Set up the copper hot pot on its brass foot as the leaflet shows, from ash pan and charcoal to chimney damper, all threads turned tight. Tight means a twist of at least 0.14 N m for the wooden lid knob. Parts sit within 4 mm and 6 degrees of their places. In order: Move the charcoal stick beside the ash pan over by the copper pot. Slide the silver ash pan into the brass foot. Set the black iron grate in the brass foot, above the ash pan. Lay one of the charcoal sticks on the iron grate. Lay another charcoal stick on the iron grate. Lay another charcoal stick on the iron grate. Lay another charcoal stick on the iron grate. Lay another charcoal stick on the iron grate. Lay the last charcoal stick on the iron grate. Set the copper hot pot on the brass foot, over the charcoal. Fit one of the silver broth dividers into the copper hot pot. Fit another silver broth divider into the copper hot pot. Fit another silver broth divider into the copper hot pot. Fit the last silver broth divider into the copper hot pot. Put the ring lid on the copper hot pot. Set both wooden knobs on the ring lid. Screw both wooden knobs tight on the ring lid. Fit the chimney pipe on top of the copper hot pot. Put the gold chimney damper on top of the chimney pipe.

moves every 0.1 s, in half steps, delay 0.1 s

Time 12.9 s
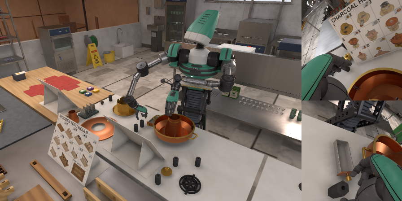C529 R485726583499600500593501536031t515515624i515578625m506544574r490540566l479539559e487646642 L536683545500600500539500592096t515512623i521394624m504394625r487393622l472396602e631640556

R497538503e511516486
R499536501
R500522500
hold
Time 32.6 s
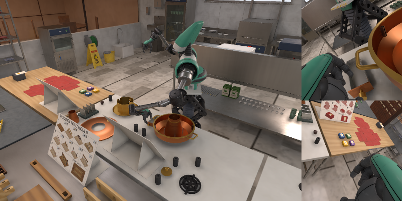C529 R495637746499600500400499498028t515517624i515577625m507543574r490540566l479539560e558644799 L498731583527596511450524417030t515484624i515422625m506457575r490460566l478461559e549670562

hold
L499516499
L500532497
L501542499500502503500
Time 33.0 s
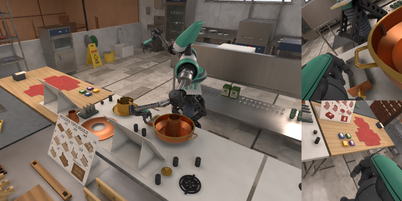C529 R495637746499600500400499498028t515517624i515577625m507543574r490540566l479539560e558644799 L498733583527596511450524417030t515484624i515422625m506457575r490460566l478461559e549671562

L501536499
L501522499
L500508500
hold
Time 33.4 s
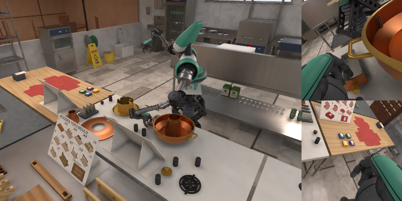C529 R495637746499600500400499498028t515517624i515577625m507543574r490540566l479539560e558644799 L499739583526596511449523417030t515484624i515422625m506457575r490460566l478461559e548674564

hold
Lt500497500i500502500
Lt500494500i500505500
Li500504500
Li500504500
Lt500497500i500504500
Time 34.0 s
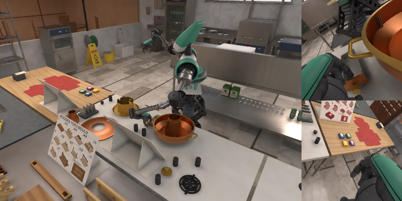C529 R495637746499600500400499498028t515517624i515577625m507543574r490540566l479539560e558644799 L498739583526596511449523417024t515480624i515426625m506457575r490460566l478461559e548674564

Lt500497500
Li500504500
Lt499497500i499504500
Lt499497500
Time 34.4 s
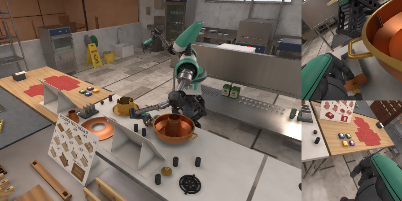C529 R495637746499600500400499498028t515517624i515577625m507543574r490540566l479539560e558644799 L498739583526596511449523417019t516477624i516430625m506457575r490460566l478461559e548674564

Lt500497500i500504500
Lt500496500i500499500
Li500499500
Lt500496500i500499500
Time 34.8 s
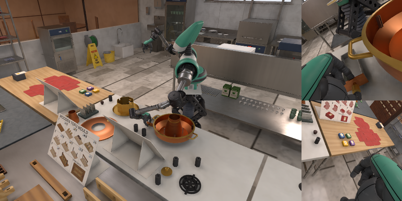C529 R495637746499600500400499498028t515517624i515577625m507543574r490540566l479539560e558644799 L499739583526596511449523417014t515473624i515432625m506457574r490460566l478461559e548674564

Lt500496500
hold
Lt500497499i500505499m500500499
Lt501490497i501512497m500500497r500500498l500500498
Lt502483494i503519494r500500497l501500497
Lt502482494i503518495m500500497
L500498500t502482494i503518495m500500497r500500497l501499497
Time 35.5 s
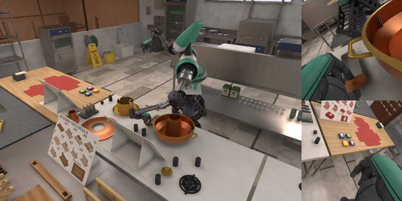C529 R495637746499600500400499498028t515517624i515577625m507543574r490540566l479539560e558644799 L498739583526596511449523417009t515469624i515433625m506456572r490460565l478461558e548674564

L500496500m500500497r500500497
L500490500m500500497l500500498
L500486500t501482494i502518494m500500497r500500497l500500498
L493482504
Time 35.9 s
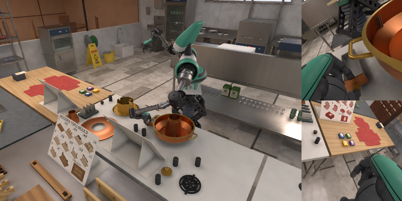C529 R495637746499600500400499498028t515517624i515577625m507543574r490540566l479539560e558644799 L498739583526596510449523417009t516468624i516433625m506456569r490460561l479460555e548674564

L486480509m500500497r500499497l500499498
L475476517
L468476522m500500497r500499498l500499498e476500513
L465476524
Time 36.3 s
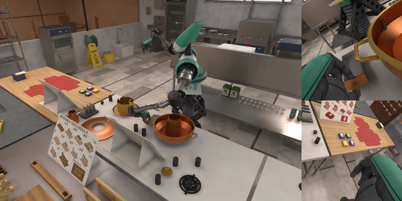C529 R495637745499600500400499498028t515517624i515577625m507543574r490540566l479539560e558644799 L496735585526596510449523417009t515468624i516433625m506456565r490460558l479459553e546674565

L469476520
L482484513m500499499r499499499l500499499
L494492506
hold
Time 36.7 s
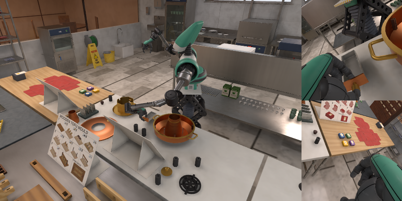C529 R495637746499600500400499498028t515517624i515577625m507543574r490540566l479539560e558644799 L490731589526596510449523417009t515468624i516433625m506456563r490459557l478459551e541674567

Lr500498499
L500494500
L499468501501498499500
L499438504501496499500e507466482
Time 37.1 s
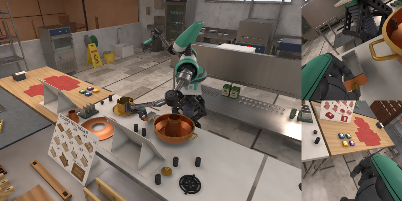C529 R495637746499600500400499498028t515517624i515577625m507543574r490540566l479539560e558644799 L490730589526596510449523417009t515468624i516433625m506455563r490457556l478458551e541674567

L500410511500492500500e512454473
L500398523500488500500e518454473
L500400542503478500500
L501410559504470499500
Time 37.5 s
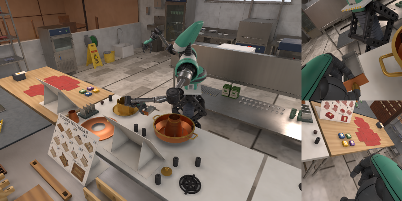C529 R495637746499600500400499498028t515517624i515577625m507543574r490540566l479539560e558644799 L490712592525596511455522414009t515468624i516433625m506455563r490457556l478458551e545664561

L503434571503464497500
L502458575501462499500
L502480578503460500500
L502490578503460500500
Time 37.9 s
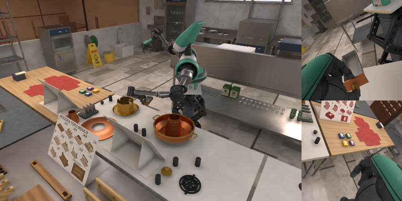C529 R495637746499600500400499498028t515517624i515577625m507543574r490540566l479539560e558644799 L490700605523596517474523406009t515468624i516433625m506455563r490457556l478458551e550659558

L504496579503460500500
L502498581504458501500
L501498579504458501500
L502498578504460501500
